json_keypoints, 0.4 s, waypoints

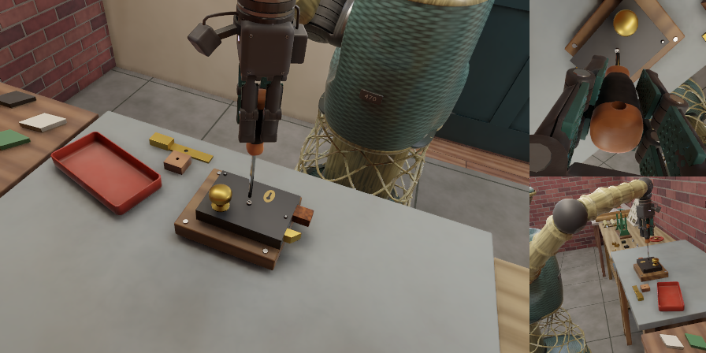R 731 -54 227, 0 0 -100, -81 -59 0, 30. Camera 1107 143 540, -65 -30 -70, -49 87 8
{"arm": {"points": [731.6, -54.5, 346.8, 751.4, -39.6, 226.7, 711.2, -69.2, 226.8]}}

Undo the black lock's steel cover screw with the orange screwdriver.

{"arm": {"points": [732.3, -55.3, 347.8, 742.0, -57.5, 227.8, 722.0, -52.0, 227.9]}}
